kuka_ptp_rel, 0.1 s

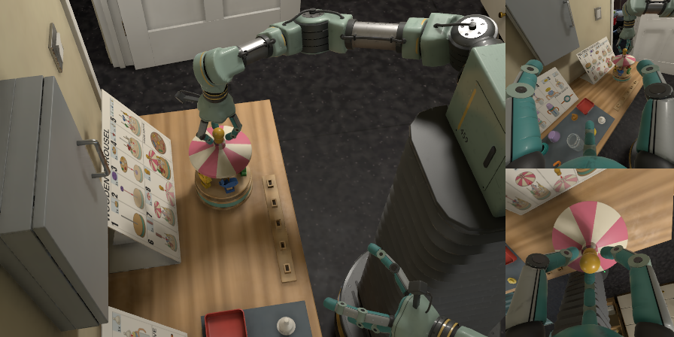R joints 72 36 -64 69 111 -120 -147, 609 -301 251, 3 0 -100, -81 -59 -2, 39, tips 0 -28 147, 24 14 147, -23 13 146. L joints 10 40 27 138 -118 89 -105, 425 251 451, 67 -70 -25, -61 -71 34, 142, tips 0 82 147, 71 -41 147, -71 -41 147. Torso joints 454. Base. Camera 649 609 1406, -8 -56 -82, -99 17 -2

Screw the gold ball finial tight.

R: GRIP(38.7)
